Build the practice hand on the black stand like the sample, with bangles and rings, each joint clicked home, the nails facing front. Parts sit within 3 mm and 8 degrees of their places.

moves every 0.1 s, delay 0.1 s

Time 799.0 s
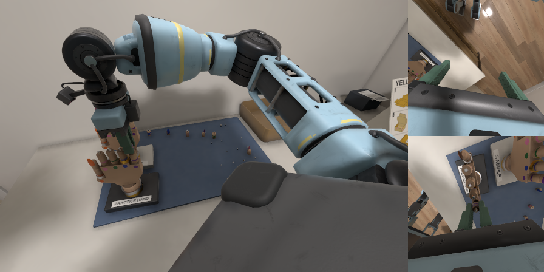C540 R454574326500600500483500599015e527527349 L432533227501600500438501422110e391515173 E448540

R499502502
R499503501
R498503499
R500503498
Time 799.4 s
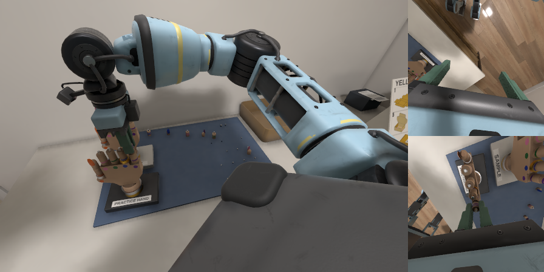C539 R454574326501600500483500599015e527527349 L432533227501600500438501422110e391515173 E448540

R501504499
R501507500
R500510501
R500510501
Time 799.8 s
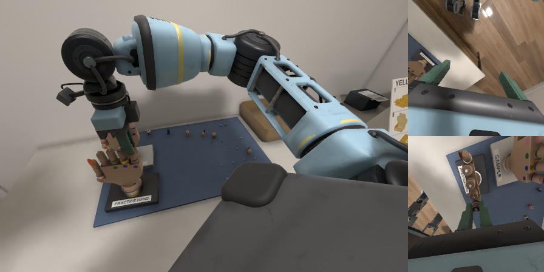C539 R454575326500600500483500599015e527527349 L432533227501600500438501422110e391515173 E448540

hold
hold
R501514501
R501519501
hold
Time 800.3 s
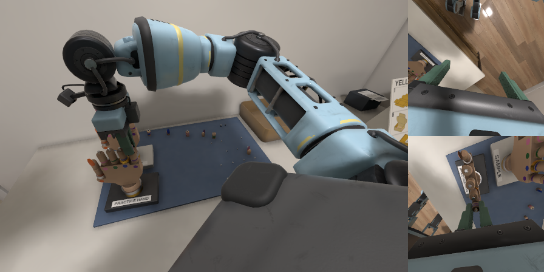C539 R454576326500600500483500599015e527528349 L432533227501600500438501422110e391515173 E448540

hold
R500505501
R500499501
R501497500
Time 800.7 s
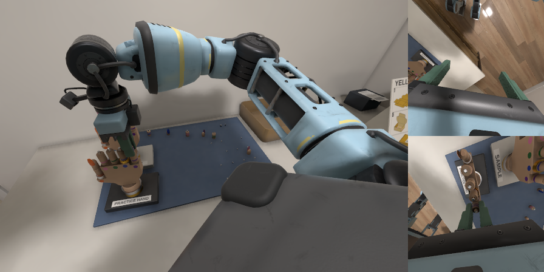C539 R454577326500600500483500599015e527529349 L432533227501600500438501422110e391515173 E448540

R501497500
hold
hold
R500497500500500500518
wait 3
